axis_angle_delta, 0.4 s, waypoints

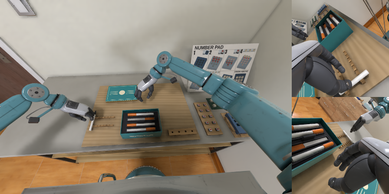R 493 -19 908, -7 4 -100, -33 94 6, 26, tips 15 26 124, 24 67 125, 6 68 125. L 398 276 875, 0 0 -100, 0 100 0, 10, tips 15 -28 124, 16 -63 125, 6 -44 74. Base. Camera 146 -5 1351, 62 -4 -78, -6 -100 0

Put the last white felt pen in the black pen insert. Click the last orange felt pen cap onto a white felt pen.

right position: 5.1 0.1 0.0; rotation: -0.03 -0.04 -1.00 25.4; gripper: 2.6; thumb: 0.0 -0.1 0.0; index: 0.0 0.0 0.0; middle: 0.0 0.0 -0.1
left position: 0.0 0.0 0.0; thumb: 0.0 -0.1 0.0; index: 0.0 -0.2 0.0; middle: 0.1 0.0 0.0
